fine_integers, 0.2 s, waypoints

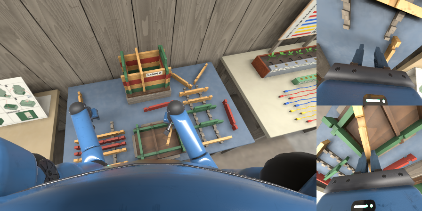R 381 -78 136, 0 -1 -100, 25 97 -1, 14. L 446 401 89, 19 7 -98, -31 95 0, 33. Base. Head 0 62. Camera 94 0 927, 47 0 -88, 0 -100 0
38073,-7844,13607,4010,31136,-136,1350,44592,40106,8856,-4635,29000,516,3250,0,0,0,11,10822

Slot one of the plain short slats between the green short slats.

36069,-3846,12607,723,31477,-11,0,47586,45109,8856,-4477,29229,576,3250,-18,-5,0,-37,10824
